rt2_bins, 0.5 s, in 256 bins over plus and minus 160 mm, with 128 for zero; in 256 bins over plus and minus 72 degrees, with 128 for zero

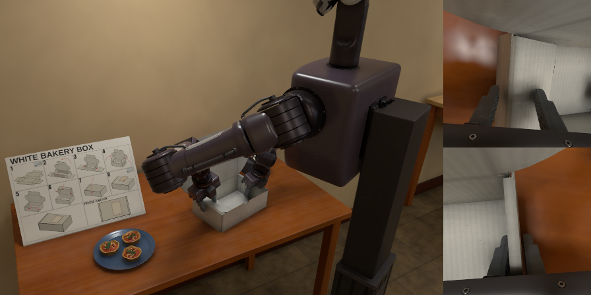R 435 -167 20, 36 -4 -93, -9 -100 0, 15. L 446 64 78, 9 -32 -94, -10 -94 31, 45. Base. Camera -337 901 876, 59 -68 -44, -75 -66 2

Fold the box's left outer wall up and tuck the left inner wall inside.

0 128 127 128 128 128 128 220 134 124 104 154 109 128 150 128 128 128
